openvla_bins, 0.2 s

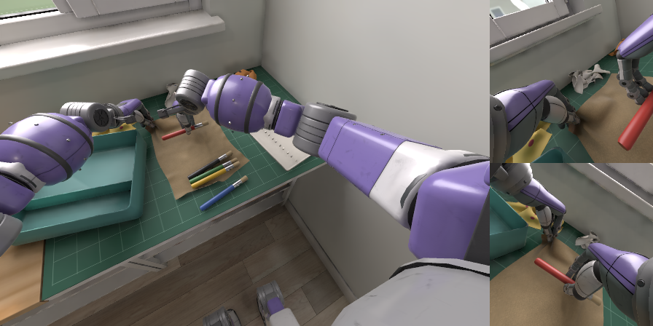R -195 -115 625, -7 59 80, -52 -71 48, 11, tips 16 35 124, 21 60 125, 4 62 123, -12 58 121. L -330 -137 648, 15 35 93, 9 93 -36, 0, tips 20 -42 126, 22 -54 127, 6 -41 122, -13 -47 122. Base. Head -23 56. Camera 499, 0 -55 -83

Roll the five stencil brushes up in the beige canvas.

124 127 139 128 128 128 0 128 128 128 128 128 128 128 128 128 128 128 128 128 128 128 128 128 128 0 128 128 128 128 128 128 128 128 128 128 128 128 128 128 128 128 128
